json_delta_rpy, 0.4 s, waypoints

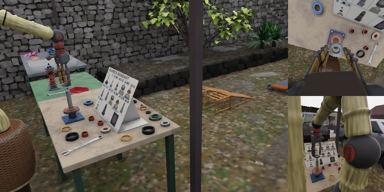R 475 43 266, 0 0 -100, 39 -92 0, 56. Base. Camera 319 -1499 670, 38 86 -35, 90 -43 -7

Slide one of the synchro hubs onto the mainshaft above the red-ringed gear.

{"arm": {"position": {"x": -0.3, "y": 0.0, "z": -96.9}, "grip": 0.35}}
